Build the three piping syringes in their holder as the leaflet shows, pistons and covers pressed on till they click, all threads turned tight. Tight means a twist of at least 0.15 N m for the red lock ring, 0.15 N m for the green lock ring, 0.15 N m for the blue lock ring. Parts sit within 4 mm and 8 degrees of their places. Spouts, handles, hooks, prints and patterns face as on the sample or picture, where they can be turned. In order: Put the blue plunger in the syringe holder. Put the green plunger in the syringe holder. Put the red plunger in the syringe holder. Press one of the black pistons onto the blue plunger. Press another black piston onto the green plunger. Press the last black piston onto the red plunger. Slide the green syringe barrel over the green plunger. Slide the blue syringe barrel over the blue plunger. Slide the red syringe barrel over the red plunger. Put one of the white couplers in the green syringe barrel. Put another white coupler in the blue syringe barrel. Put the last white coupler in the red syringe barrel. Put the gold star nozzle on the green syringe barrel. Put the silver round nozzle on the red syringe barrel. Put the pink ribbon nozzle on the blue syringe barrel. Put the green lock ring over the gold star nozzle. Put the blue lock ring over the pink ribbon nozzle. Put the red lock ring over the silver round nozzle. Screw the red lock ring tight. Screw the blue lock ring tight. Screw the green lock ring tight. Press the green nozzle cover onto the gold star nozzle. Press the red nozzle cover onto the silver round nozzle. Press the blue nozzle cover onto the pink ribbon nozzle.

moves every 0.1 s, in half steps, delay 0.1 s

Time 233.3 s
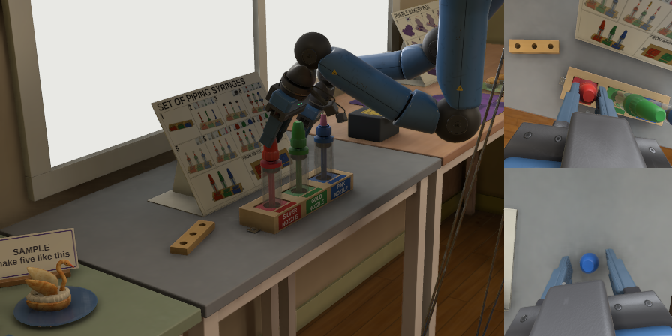C519 R527671790459590516536500593054e617595743 L506629659461589524552500586028e599611631

R496502499500500500460 L500506500497500495520
R496500499500500500460 L500502500
R498498500500500500460
hold
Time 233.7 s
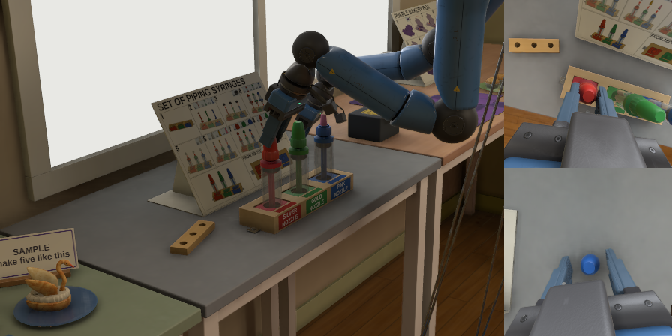C519 R526671790459590516537500593054e617595743 L505629659462590523552500586038e598611632

hold
R502500500500500500460
hold
hold
